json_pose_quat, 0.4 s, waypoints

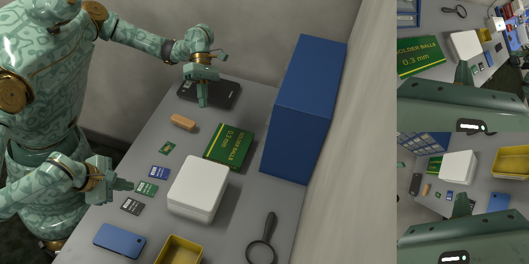R 582 -332 193, 47 56 -68, 44 -82 -37, 0. L 656 27 211, 35 -69 -63, -58 -69 43, 0. Camera 949 -903 1067, -22 67 -71, 94 35 4
{"right": {"position": [0.582, -0.332, 0.193], "rotation": [0.256, -0.904, -0.157, -0.306], "gripper": 0.000}, "left": {"position": [0.656, 0.027, 0.211], "rotation": [0.321, 0.875, -0.228, 0.282], "gripper": 0.000}}

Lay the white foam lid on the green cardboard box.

{"right": {"position": [0.664, -0.309, 0.154], "rotation": [0.250, -0.928, -0.060, -0.269]}, "left": {"position": [0.696, -0.012, 0.148], "rotation": [0.303, 0.910, -0.132, 0.250]}}
